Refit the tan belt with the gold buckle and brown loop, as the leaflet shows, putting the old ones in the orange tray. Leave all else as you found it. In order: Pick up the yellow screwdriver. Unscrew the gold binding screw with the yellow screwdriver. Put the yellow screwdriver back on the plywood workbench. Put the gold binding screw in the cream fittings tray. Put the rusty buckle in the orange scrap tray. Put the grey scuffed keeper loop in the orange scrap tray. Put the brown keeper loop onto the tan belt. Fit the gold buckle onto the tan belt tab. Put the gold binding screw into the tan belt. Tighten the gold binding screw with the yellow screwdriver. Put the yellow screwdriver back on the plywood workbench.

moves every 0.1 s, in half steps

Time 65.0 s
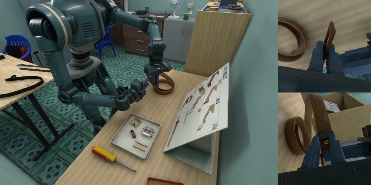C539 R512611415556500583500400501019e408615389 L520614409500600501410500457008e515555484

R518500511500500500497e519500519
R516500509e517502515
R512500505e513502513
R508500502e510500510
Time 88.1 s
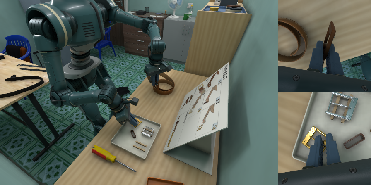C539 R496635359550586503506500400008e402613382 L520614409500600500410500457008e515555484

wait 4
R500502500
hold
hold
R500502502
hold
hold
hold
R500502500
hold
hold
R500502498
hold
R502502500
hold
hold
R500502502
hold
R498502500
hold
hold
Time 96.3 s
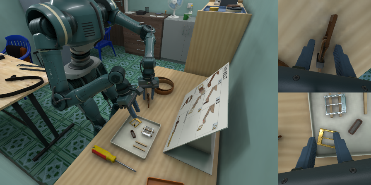C539 R497624365533593487461501408032e411608372 L512635405502597477400500494036e512567487

R503496522509558518500e553478476 L499484534438500497500
R503494522509558516500e553476482 L497488534434500497500
R505496524511558517500e551476486 L497488530438502497500
R505496526513558515500e549476488 L497490526446502498500
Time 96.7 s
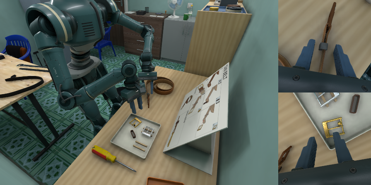C539 R498623370514598484425500433032e422603367 L512632412504576435400500494036e513574518

R507496528516554511500e543474484 L497494518460500498500
R511498530516550509500e537470478 L499498512474500499500
R517500531512542507500e534476489 L500500506488500499500
R523504533510534504500e534488507
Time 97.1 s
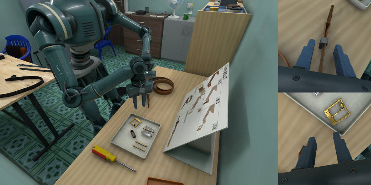C539 R501623377504600491407500463032e431598364 L512631414505564424400500494036e509578529

R528506539510528502500e533492513 L500500500
R530508537508524500500e532490511
R530508537508522500500e530488511
R531508535506522500500e530488511
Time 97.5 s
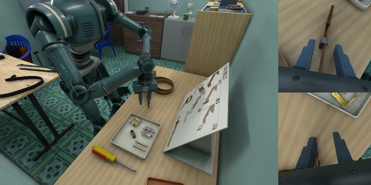C539 R508624385501600497402501481032e438595367 L512631415505564424400500494036e509578529

R529508533506520502500e528486507
R523506529506518502500e524486505
R517504521504512500500e516488501
R511502513502508500500e510492498
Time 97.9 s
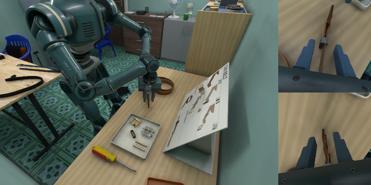C539 R513626391500600500400500493032e443592368 L512631415505564424400500494036e509578529

hold
hold
hold
R500506502 L500502498
R502512504500500500492e498494492 L502506494500500500492
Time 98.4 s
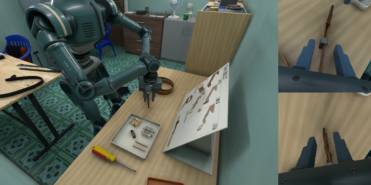C539 R513626391500600500400500494032e444592368 L512631414505564424400500494036e509578529

R502518506e501490486 L502510490
R502522506e501490488 L503512486500498500500
R502526506500502500500e498494492 L501512484
R502524502e498496494 L503510486
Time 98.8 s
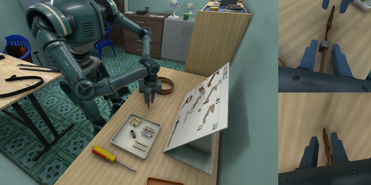C539 R513631392500600500400500495024e444590366 L513633412505564424400500493028e509580526

R500518502e498496492 L502506490
R500510500e498494492 L502504496
Re498496494
L500500500
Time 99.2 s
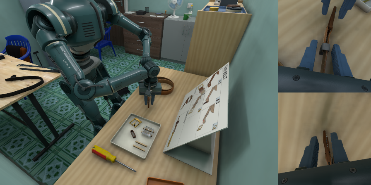C539 R514634392500600500400500495024e444589364 L513634410505564424400500493028e509580525

hold
R500500502500500500476
hold
R500500500
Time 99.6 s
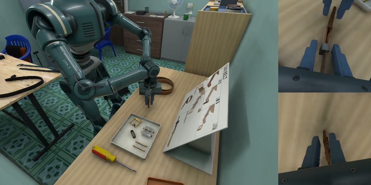C539 R514634393500600500400500495014e444589364 L513634410505564424400500493028e509580525

hold
hold
hold
L500500500500500500472
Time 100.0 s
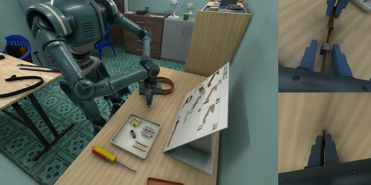C539 R514634393500600500400500495005e444589364 L513634410505564424400500493027e509580525

hold
hold
hold
hold
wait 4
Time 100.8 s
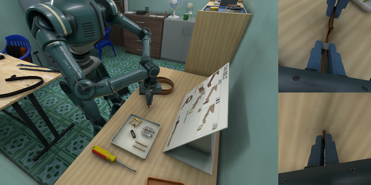C539 R514634393500600500400500495005e444589364 L513634410505564424400500493012e509580525

L500500502
L500500506
L500500510
L499500512
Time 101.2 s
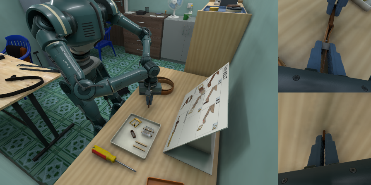C539 R514634393500600500400500495005e444589364 L513634411505564424400500493012e509580526

L499500512
L497500512
L498500510
L500500508
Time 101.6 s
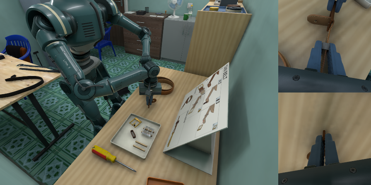C539 R514634393500600500400500495005e444589364 L513634414505564424400500493012e508580528

hold
L500500502
hold
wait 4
R502500500
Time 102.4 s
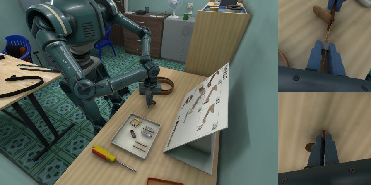C539 R514634393500600500400500495005e444589364 L513634415505564424400500493012e508580529

R504500498
R508500498 L500498500
R514498497 L500496500
R518498495
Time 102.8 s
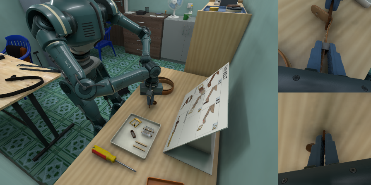C539 R515633392499600500400499495005e446588365 L513634415505564424400500493012e508579529

R520500493 L500498500
R522500493
R524498493
R524500493500500498500
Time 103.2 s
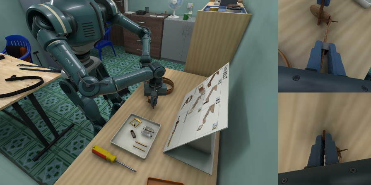C539 R520633391499600500400499495005e449586367 L513634415505564424400500493012e508579529

R524500491
R526500489
R529500487
R529500483
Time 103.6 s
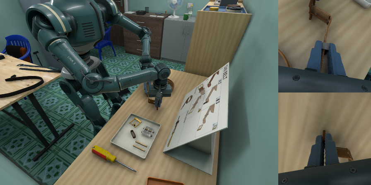C539 R526633388500600500400500495005e453584369 L513634415505564424400500493012e508579529

R529500483
R525500483
R521498487
R516498491
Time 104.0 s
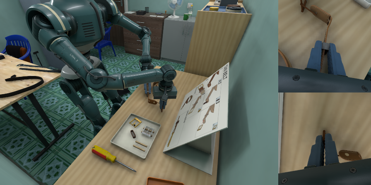C539 R532633385500600500400500495005e457580371 L513634415505564424400500493012e508579529

R510500492
hold
R502500500
hold
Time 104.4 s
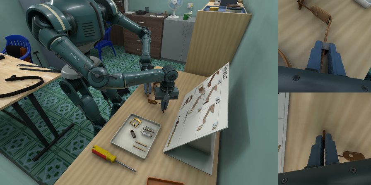C539 R533633384500600500400500495005e459579372 L513634415505564424400500493012e508579529

hold
hold
R498492498
R494482494 L500500500500500500513
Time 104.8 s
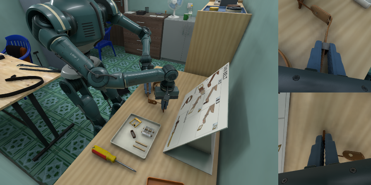C539 R533632384500600500400500495005e458579371 L513634415505564424400500493013e508579529

R489470483500496500500
R483460471498490498500
R478460451492476496500
R473470431488462493500
